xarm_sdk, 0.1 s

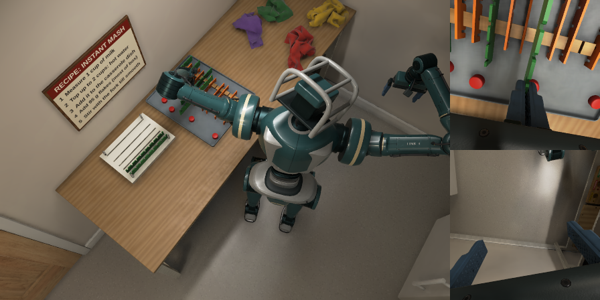R 313 -364 1161, 0 0 -100, 0 100 0, 110. L 216 533 917, 0 0 -100, -36 -93 0, 3. Base. Camera -610 72 2379, 38 14 -91, 27 -96 -3
right.set_servo_cartesian([313.0, -364.4, 1160.6, -180.0, 0.0, -180.0])
right.set_gripper_position(850)
left.set_servo_cartesian([215.6, 532.6, 917.2, 180.0, 0.1, -20.9])
left.set_gripper_position(24)
base.move(0.0, 0.0, 0.0)

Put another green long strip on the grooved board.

right.set_servo_cartesian([313.2, -364.4, 1160.8, -180.0, 0.0, -180.0])
left.set_servo_cartesian([167.3, 559.9, 917.2, 180.1, 0.3, -20.9])
left.set_gripper_position(1)
base.move(-0.1, 0.0, 0.0)
